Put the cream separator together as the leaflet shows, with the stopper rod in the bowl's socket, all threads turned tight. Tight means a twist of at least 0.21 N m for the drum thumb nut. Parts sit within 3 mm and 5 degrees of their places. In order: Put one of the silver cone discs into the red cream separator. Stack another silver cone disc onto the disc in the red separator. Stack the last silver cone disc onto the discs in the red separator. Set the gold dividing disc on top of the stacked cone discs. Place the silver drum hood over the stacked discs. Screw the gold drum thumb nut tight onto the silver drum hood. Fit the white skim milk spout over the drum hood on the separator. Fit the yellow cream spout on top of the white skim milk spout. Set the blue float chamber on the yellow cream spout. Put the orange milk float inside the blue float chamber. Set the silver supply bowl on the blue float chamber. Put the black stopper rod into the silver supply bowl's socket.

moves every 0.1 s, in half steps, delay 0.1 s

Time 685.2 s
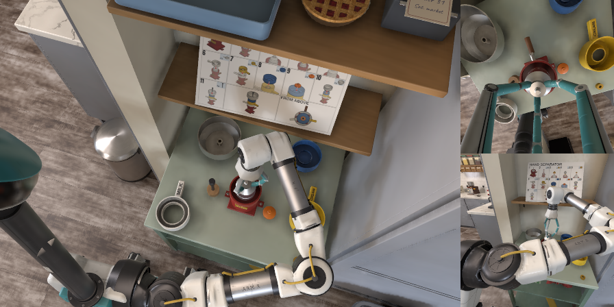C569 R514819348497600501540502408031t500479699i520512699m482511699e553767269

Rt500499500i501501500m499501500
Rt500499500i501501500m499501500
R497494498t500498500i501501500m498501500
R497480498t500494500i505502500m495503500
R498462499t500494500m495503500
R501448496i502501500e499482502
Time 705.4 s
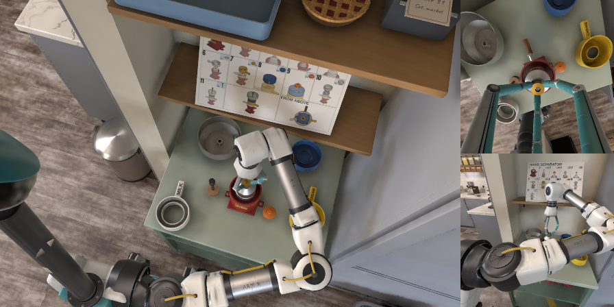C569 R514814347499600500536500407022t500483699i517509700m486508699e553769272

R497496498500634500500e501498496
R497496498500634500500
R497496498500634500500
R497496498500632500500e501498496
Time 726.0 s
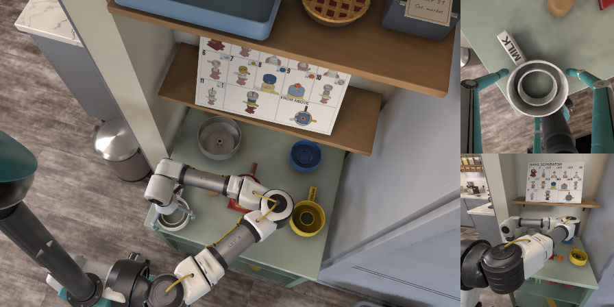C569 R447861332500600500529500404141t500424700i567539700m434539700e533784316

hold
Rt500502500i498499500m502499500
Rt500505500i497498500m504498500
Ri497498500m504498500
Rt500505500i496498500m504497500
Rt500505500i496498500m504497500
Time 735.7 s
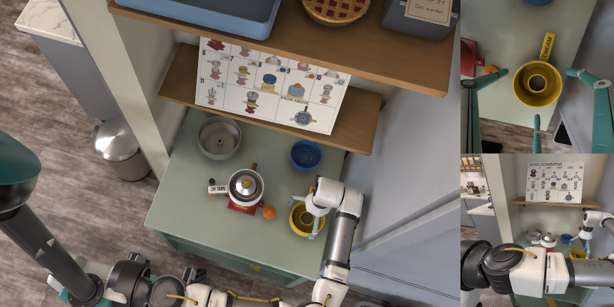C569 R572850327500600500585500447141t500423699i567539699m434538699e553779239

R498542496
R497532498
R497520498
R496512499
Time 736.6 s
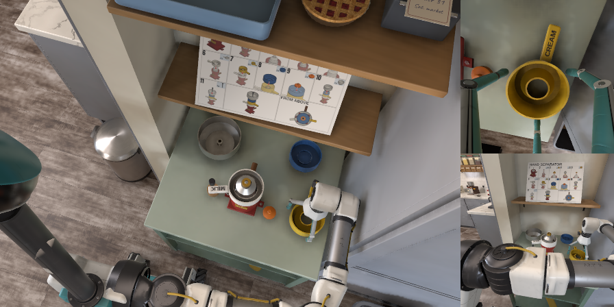C569 R572860327500600500585500447141t500423699i567539699m434538699e553780239

Rt500507500i495497500m505497500
Rt500507500i495497500m505497500
Rt500507500i495497500m505497500
Rt500507500i495497500m506497500
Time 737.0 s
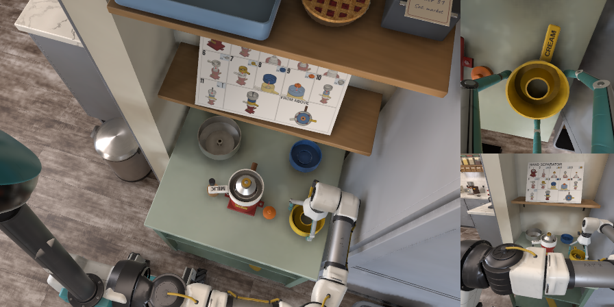C569 R572860327500600500585500447126t500432699i561535699m439535699e553780239

Rt500502501i499499501m506497501
Rt500510501i488493501m512493501
Rt500519500i476486500m522486500
Rt500527498i466481498m531481498
R497494498t500526499m532481498
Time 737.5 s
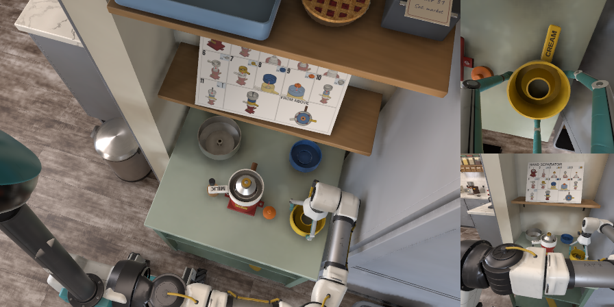C569 R572860327500600500585500447119t500436699i559534699m443533699e553780239

R494480498i467479498
R489460502500502500500t500524499
R474432507500510500500i468479498
R456408511500522500500
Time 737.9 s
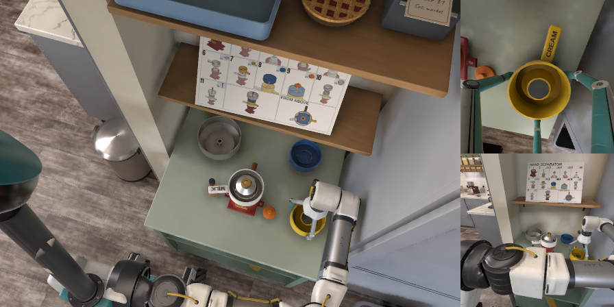C569 R572858327500600500584500446118t500438699i558535699m443533699e553780239

R444392515500536500500
R434384519500548500500
R432382522500558500500
R429384522500564500500
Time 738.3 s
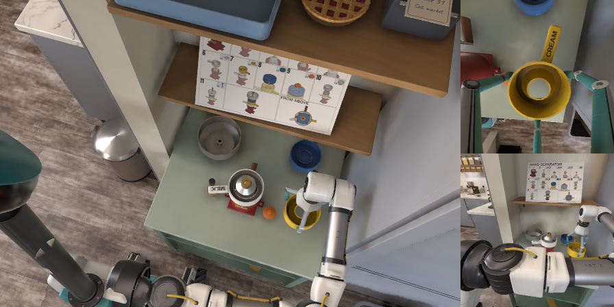C569 R562839330500600501570501429118t500438699i558535699m443533699e553778240

R428384524500568500500
R426386525500572500500
R422388527500574500500
R418392529500576500500e503470572
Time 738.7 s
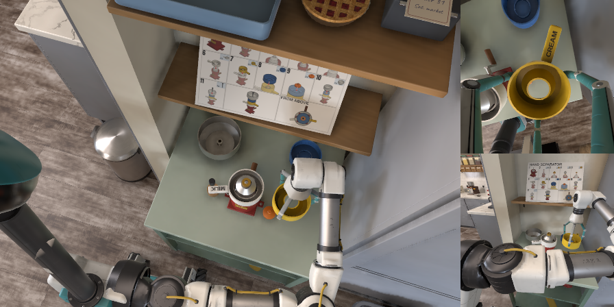C569 R550820334500600501537501407118t500438699i558535699m443533699e554776248

R411400532497576501500m533482498e499460574
R403408534499578502500e495450572
R393424537500578500500e492448569
R387444540500576500500
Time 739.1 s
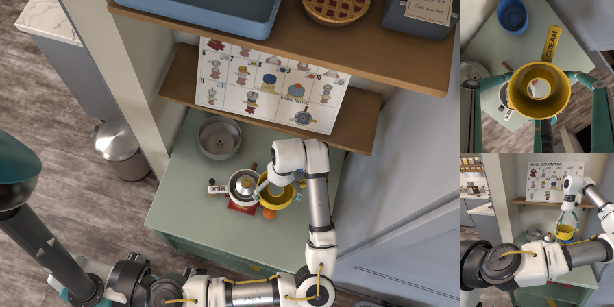C569 R535803340500600501493501400118t500438699i558534699m444534699e554770260

R391470537500568500500
R403494534500558500500
R431510521500540500500
R456518511499524502500
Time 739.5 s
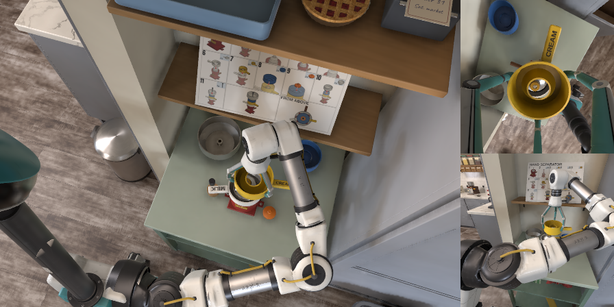C569 R520799346501600500459501409118t500438699i558534699m444534699e552764272

R479518505499512502500
R489514502
hold
hold
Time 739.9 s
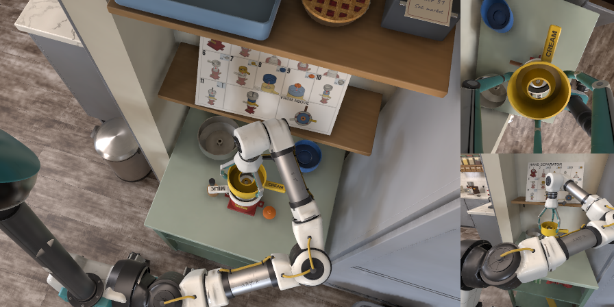C569 R514802348500600500449500414118t500438699i558534699m444534699e551764275

Ri467481498m532481498
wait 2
R498514499
R500534500501502498500
R502554501
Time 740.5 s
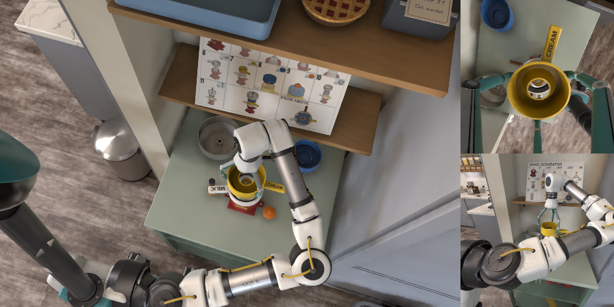C569 R514803348500600500449500414118t500438699i558535699m444534699e551764275

R502562501500502500500
R500552500
R498538499
R497524498
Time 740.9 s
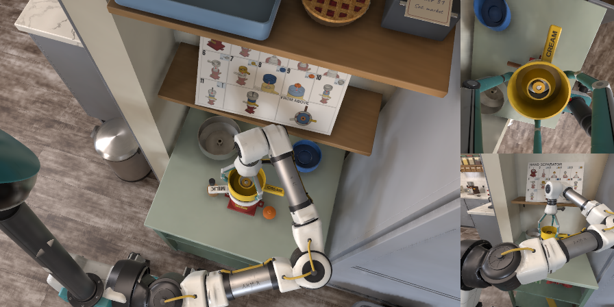C569 R515812348501600500448500415118t500438699i558535699m444534699e552768273

R497518498
R497512498
R497508498
hold
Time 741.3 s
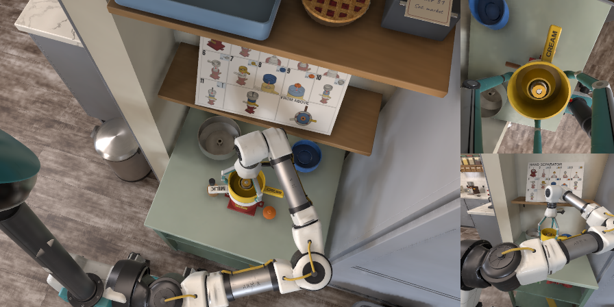C569 R515817348500600500448500415118t500438699i558535699m444534699e553769272

hold
R498498499
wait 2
Rt500512500i484490500m517491500
R497496498t500499500i500500501m500500501
Ri501500500m499500500
Rt500499500i501501500m499500500
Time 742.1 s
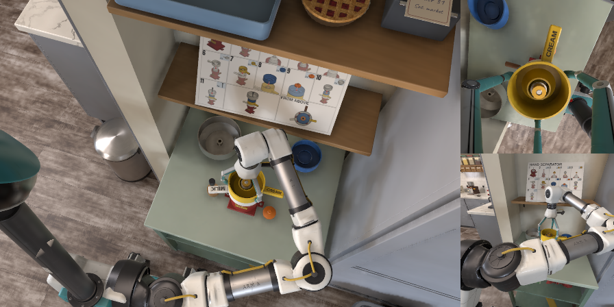C569 R515818348500600500448500415122t500436699i560536700m442535700e553769272

Rt500499500i501501500m499501500
R498494499t500498500i502501500m498501500e501496496
R498480499t500489500i506503500m493503500e499490497
R498462499t500487500i508504500m492504500
R498446499t500492500i505502500m495502500
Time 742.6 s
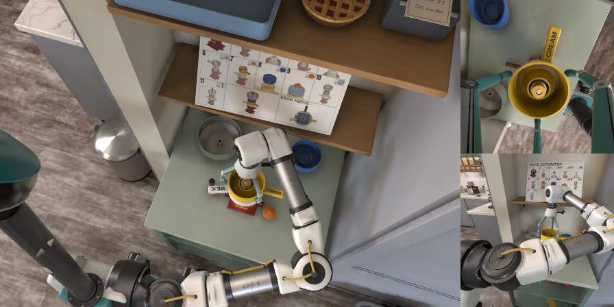C569 R515816348500600500448500415135t500428699i565538700m437537700e553769272

R502440501500502500500i501500500
R516442506500504500500i498499500
R531448511503506499500
R560460521503512499500i499499500
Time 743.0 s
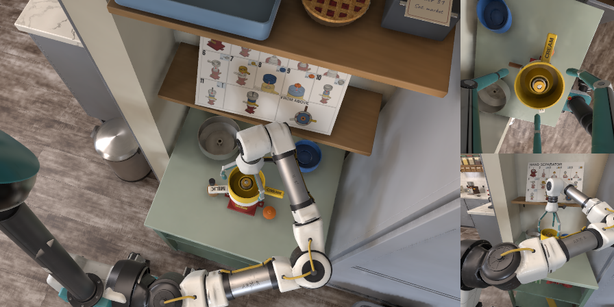C569 R516807349500600500447500415141t500423699i567539700m434538700e552766274

R588474530504516501500
R609494535504518501500
R619510534506518502500
R615528529507516500500
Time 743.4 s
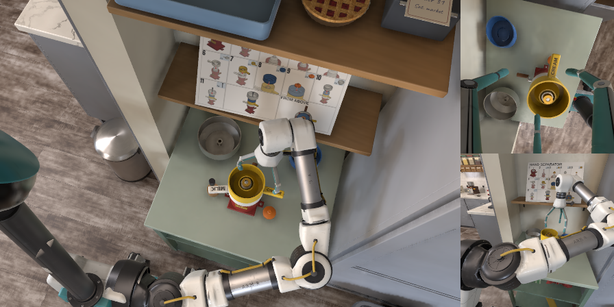C569 R532804354499600502439501420141t500423699i567539700m434538700e552765273

R605546520510510499500
R589572511512500496500
R578592506515492496500e511530452
R568606510515486496500
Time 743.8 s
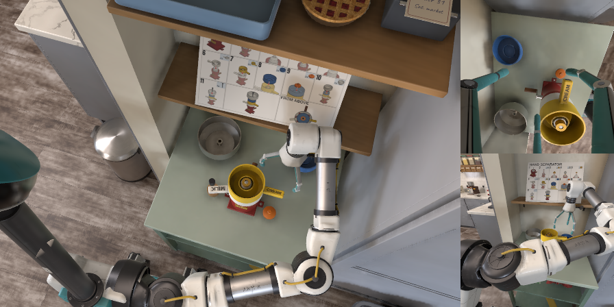C569 R548811358499600506436504424141t500423699i567538700m434538700e553769270

R561612517519482496500
R557614526521480497500
R553612533524480497500
R547598541526482498500
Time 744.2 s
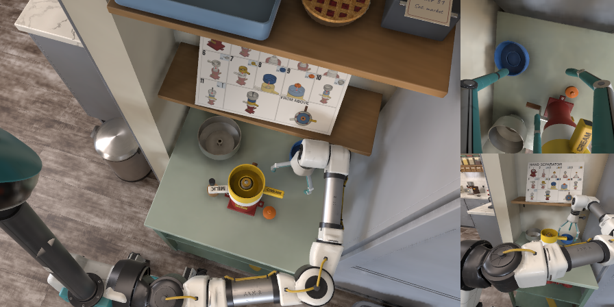C569 R560832363499598517445514418141t500423699i567538700m434538700e554774262

R540580544524486497500
R529556539518490498500
R519534529513494499500
R509518518
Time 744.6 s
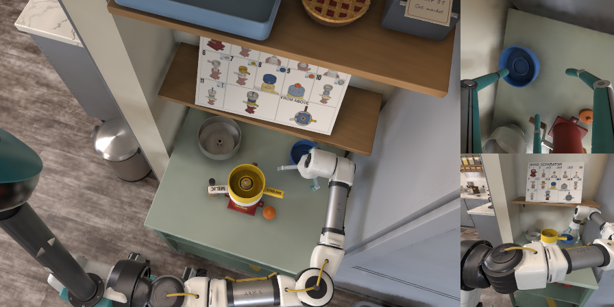C569 R567846371498596529452524416141t500423699i566538700m434538700e555778261

R505508511506498499500
R501502506503498499500
hold
R497498501
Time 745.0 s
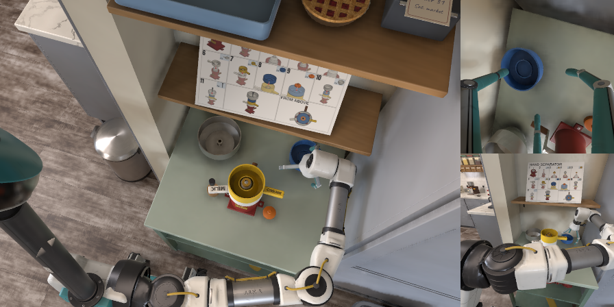C569 R568848373498595531453526416141t500423699i567538700m434538700e554779262

hold
hold
R502506511503498499500
R509518526
R519530547504496498500
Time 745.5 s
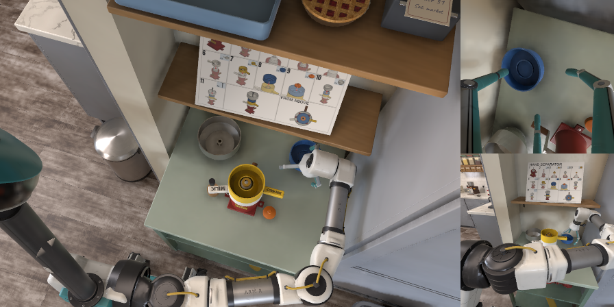C569 R569848373498595532453527416141t500423699i567538700m434538700e554779262

R524538564501494498500e489508577
R525536574487496498500
R522530575471500497500
R512526561460504495500
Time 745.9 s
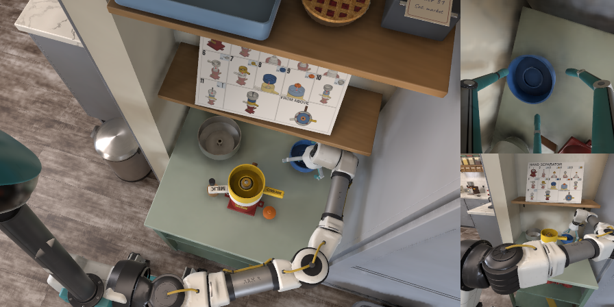C569 R573855385497596528456524414141t500423699i567538700m434538700e553780274

R503524543457508495500
R500520522463508494500
R498512511473506494500
R496508502483504496500
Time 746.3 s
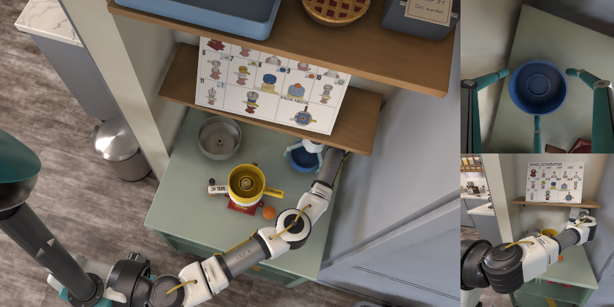C569 R575860390499600506453504412141t500423699i566538700m434538700e543780300

R496504499
hold
R498500496498500499500
hold
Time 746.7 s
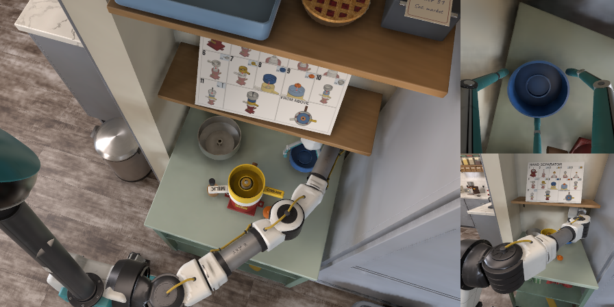C569 R575862391500600500452500412141t500423699i566538700m434538700e540781307

R497498498
hold
hold
Rt500507501i496498500m504498500
hold
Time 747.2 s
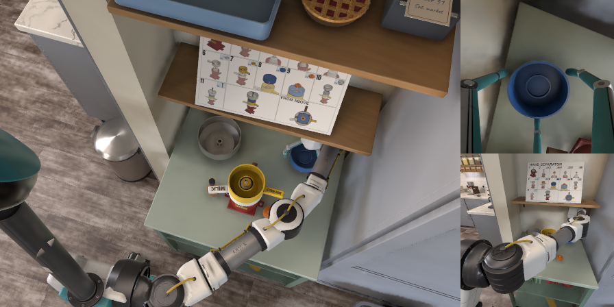C569 R575862391500600500452500412141t500423699i566538700m434538700e539781308

Ri496497500m504498500
Rt500504500i496497500m504497500
Ri496497500m504497500
Rt500504500i495498500m504497500
Rt500504500i495498500m504498500
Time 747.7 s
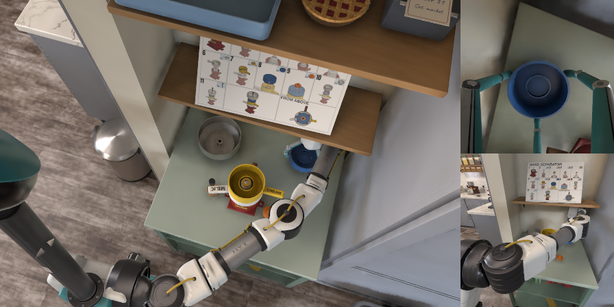C569 R575862391500600500452500412125t500432700i560534699m440534700e539781308

Rt500504500i499500500m501500500
Rt500504500i493496501m507496501
Rt500512500i481489500m519489500
Rt500521500i470482499m530483499
Rt500524499i468481498m532482498
R495492489
R495484479
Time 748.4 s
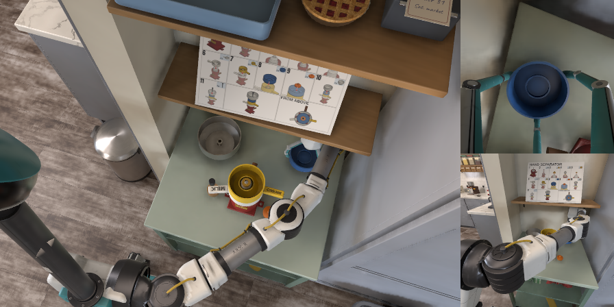C569 R575862391500600500452500412118t500436699i557533699m443533700e539781308

R494480452t500522499i468481498
R492482422
R486486395
R483492375
